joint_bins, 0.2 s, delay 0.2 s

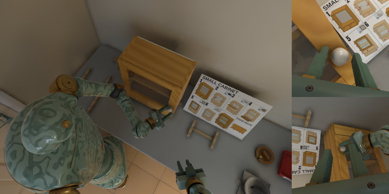R joints 66 34 -28 85 138 -128 0, 534 -190 329, 2 66 -75, -100 5 2, 30. L joints 49 14 -73 97 7 -126 -94, 561 112 200, 89 44 -15, 23 -69 -68, 42. Torso joints 358. Base. Camera 363 -218 1181, 8 41 -91, 98 -20 -1

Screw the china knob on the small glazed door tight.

129 128 128 128 129 128 129 69 119 125 141 128 111 139 181 98 127 128 128 128
